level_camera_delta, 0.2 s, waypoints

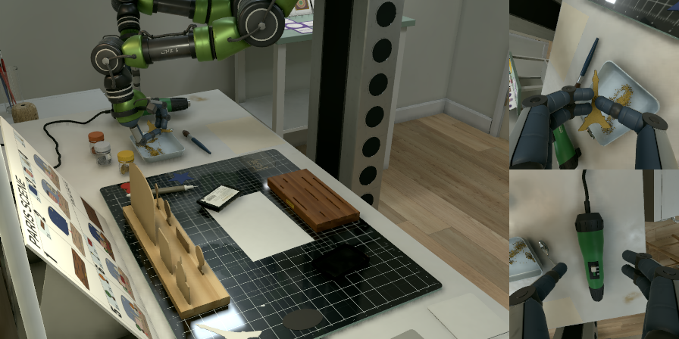R -338 523 1494, 0 100 0, -29 0 96, 80, tips 0 -49 146, 12 48 146, -12 48 146. L -232 566 1260, 52 71 47, -38 68 -62, 2, tips 0 10 130, 12 -9 131, -12 -9 131. Base. Camera 634, 0 47 88, 100 0 0

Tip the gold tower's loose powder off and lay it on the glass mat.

R500500500500500500501t500501500i500499501m500499501 L511501490492472489498t500495497i500503499m500504498 B500500500
